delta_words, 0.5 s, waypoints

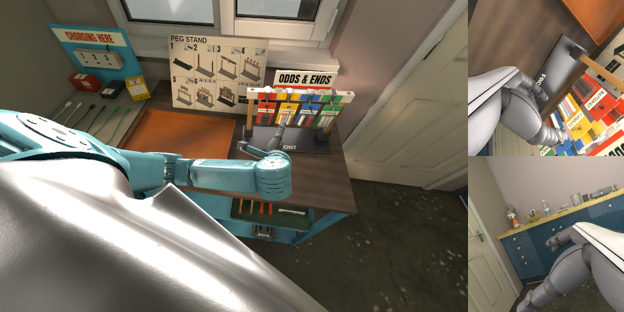R 500 502 -233, 45 34 83, 89 -25 -38, 96, tips 15 -12 123, 21 106 124, 4 106 125. L 137 412 364, 36 -8 93, -2 -100 -8, 38, tips 15 -10 124, 15 -83 125, 6 -43 74. Base. Head 38 55. Camera 602, 0 82 57, 100 0 0

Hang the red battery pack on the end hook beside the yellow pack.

done
